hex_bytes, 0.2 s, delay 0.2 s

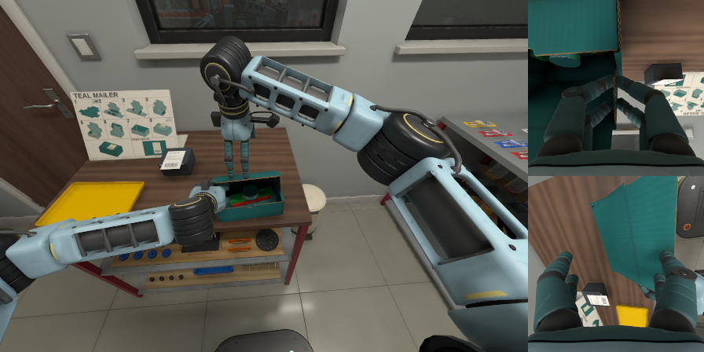R -56 314 391, 2 98 21, -10 21 -97, 112, tips 19 -66 131, 19 65 131, -19 65 131, -19 -66 131. L -141 425 351, -7 60 80, -100 -3 -6, 0, tips 19 4 130, 19 -8 130, -19 -6 130, -19 6 130. Base. Head -6 46. Camera 1293, 0 72 70, 100 0 0

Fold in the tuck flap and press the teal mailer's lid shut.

800800800800800800000800800800800811800800800800800800800800800800800800800FFF800800800800800800800800800800800800800800800800800
